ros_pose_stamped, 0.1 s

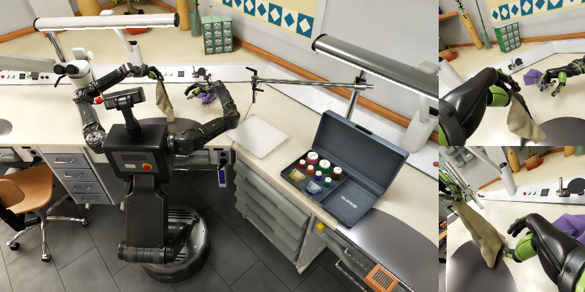R 573 -137 138, -37 80 -47, 90 44 3, 33, tips 15 23 124, 24 71 125, 6 71 125, -10 40 66, -21 39 60. L 551 14 264, 9 -48 -87, -97 16 -19, 0, tips 19 -54 119, 31 -56 126, 5 -43 120, -10 -43 56, -22 -42 51. Base. Camera -938 -536 1235, 69 10 -71, 8 -99 -6
right_pose: {position: {x: 0.5729, y: -0.1368, z: 0.1381}, orientation: {x: -0.448, y: -0.733, z: -0.283, w: 0.428}}
right_gripper: {position: 0.0328}
right_thumb: {thumb_x: 0.0148, thumb_y: 0.0230, thumb_z: 0.1242}
right_index: {index_x: 0.0237, index_y: 0.0709, index_z: 0.1252}
right_middle: {middle_x: 0.0061, middle_y: 0.0708, middle_z: 0.1255}
right_ring: {ring_x: -0.0099, ring_y: 0.0400, ring_z: 0.0661}
right_little: {little_x: -0.0211, little_y: 0.0392, little_z: 0.0596}
left_pose: {position: {x: 0.5512, y: 0.0143, z: 0.2638}, orientation: {x: 0.610, y: -0.752, z: 0.221, w: 0.118}}
left_gripper: {position: 0.0000}
left_thumb: {thumb_x: 0.0190, thumb_y: -0.0541, thumb_z: 0.1194}
left_index: {index_x: 0.0312, index_y: -0.0563, index_z: 0.1261}
left_middle: {middle_x: 0.0048, middle_y: -0.0431, middle_z: 0.1203}
left_ring: {ring_x: -0.0104, ring_y: -0.0431, ring_z: 0.0561}
left_little: {little_x: -0.0219, little_y: -0.0417, little_z: 0.0510}
base: {forward: 0.0000, left: 0.0000, turn_left: 0.000}

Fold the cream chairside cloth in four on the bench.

right_pose: {position: {x: 0.5718, y: -0.1335, z: 0.1386}, orientation: {x: -0.456, y: -0.710, z: -0.290, w: 0.451}}
right_gripper: {position: 0.0326}
right_thumb: {thumb_x: 0.0149, thumb_y: 0.0227, thumb_z: 0.1243}
right_index: {index_x: 0.0236, index_y: 0.0709, index_z: 0.1252}
right_middle: {middle_x: 0.0061, middle_y: 0.0709, middle_z: 0.1254}
right_little: {little_x: -0.0212, little_y: 0.0392, little_z: 0.0595}
left_pose: {position: {x: 0.5513, y: 0.0204, z: 0.2903}, orientation: {x: 0.583, y: -0.761, z: 0.249, w: 0.137}}
left_thumb: {thumb_x: 0.0196, thumb_y: -0.0748, thumb_z: 0.1065}
left_index: {index_x: 0.0200, index_y: -0.0373, index_z: 0.1173}
left_middle: {middle_x: 0.0049, middle_y: -0.0358, middle_z: 0.1155}
left_ring: {ring_x: -0.0105, ring_y: -0.0434, ring_z: 0.0559}
left_little: {little_x: -0.0213, little_y: -0.0409, little_z: 0.0513}
base: {forward: -0.0002, left: 0.0000, turn_left: 0.000}
